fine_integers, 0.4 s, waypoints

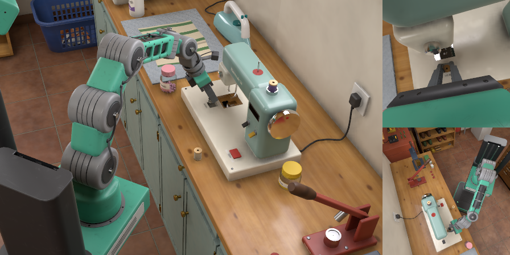R 666 -101 84, 31 -31 -90, -71 -70 0, 22. Camera -733 -633 1302, 68 29 -68, 42 -91 2
66572,-10084,8387,26814,-11168,6178,2171

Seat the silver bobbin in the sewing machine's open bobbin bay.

66778,-10309,7624,26824,-11125,6268,1591
